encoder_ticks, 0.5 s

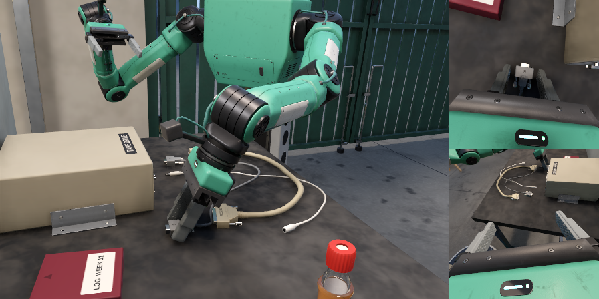R joints 30 43 -2 125 -87 81 -23, 512 -210 223, 34 82 -46, 93 -35 7, 110. L joints 73 15 -38 28 -120 74 -45, 890 268 16, 33 -33 -88, -72 -70 0, 48. Torso joints 529. Camera 1327 588 351, -82 -45 -35, -49 87 4
2386,2532,2031,3475,1060,2967,1791,110,2875,2219,1621,2366,678,2888,1535,48,529

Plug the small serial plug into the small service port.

2386,2532,2031,3475,1060,2967,1790,110,2876,2219,1620,2364,677,2887,1537,0,529
